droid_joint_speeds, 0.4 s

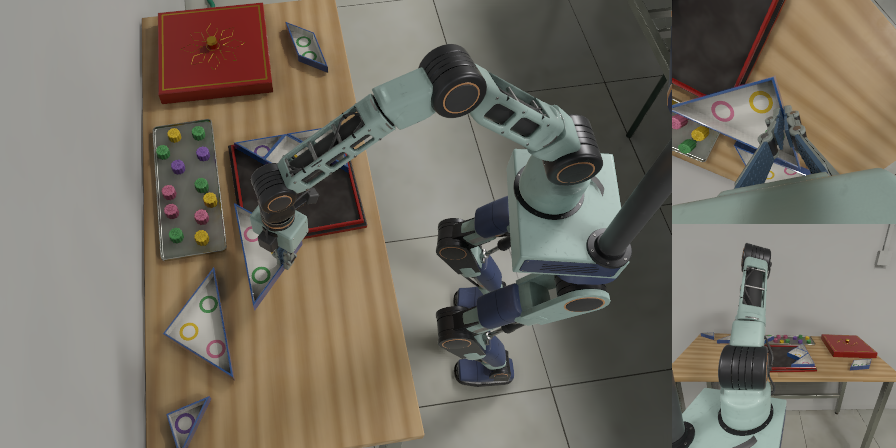R joints -9 43 14 80 -11 59 -37, 584 183 96, 0 1 -100, -89 46 0, 3. Torso joints 311. Base. Camera 422 797 1378, 4 -48 -88, -100 -7 -1

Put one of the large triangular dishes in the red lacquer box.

[0.39, -0.02, -0.03, 0.03, 0.02, -0.02, -0.39, 1.00, 0.000, 0.000, 0.000, 0.000]
